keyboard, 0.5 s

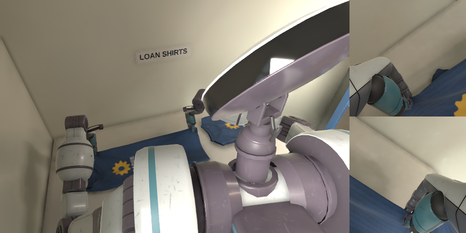R 100 855 972, 8 96 -25, -31 26 91, 0, tips 22 50 152, 26 69 154, 5 68 153. L -441 854 784, 9 96 -26, 31 -27 -91, 0, tips 20 -53 151, 25 -72 154, 5 -67 153. Base. Camera 959, 0 62 79, 100 1 0

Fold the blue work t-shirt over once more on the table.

R> d8 r31 s24 i3 j1 L> d8 r30 s24 i3 j1
